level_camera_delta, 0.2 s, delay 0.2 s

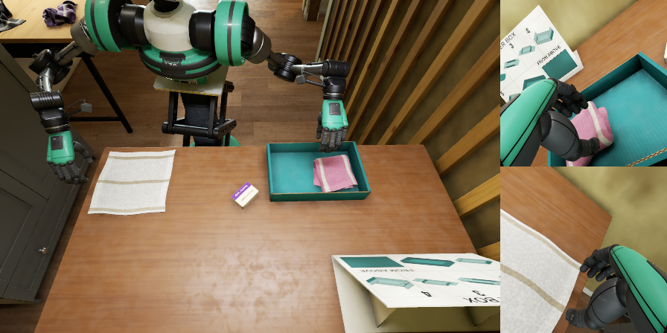R -521 675 428, 9 100 -3, 10 -4 -99, 59, tips 15 10 124, 21 84 125, 4 84 125, -13 84 122, -27 87 109. L 229 641 513, -5 99 -15, -2 15 99, 47, tips 15 -16 125, 21 -78 125, 4 -78 125, -13 -79 121, -28 -80 109. Base. Camera 774, 0 84 55, 100 0 0

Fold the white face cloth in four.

R500497505499500500501t500499500i500499500m500500500r500500500l500500500 L500498505499500500499t500500500i500500500m500500500r500501500l500500500 B421489500
